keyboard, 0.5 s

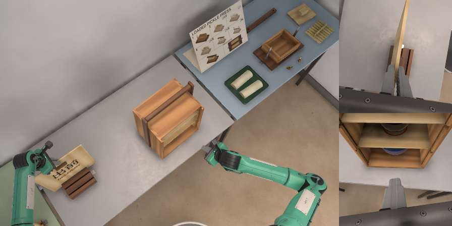R 190 1516 463, -48 72 49, 63 -11 77, 0. L -514 1431 369, 27 94 22, 63 0 -78, 5. Base. Camera 1765, 1 92 40, 100 -1 0

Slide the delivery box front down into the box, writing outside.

L> d4 r57 w1 x5
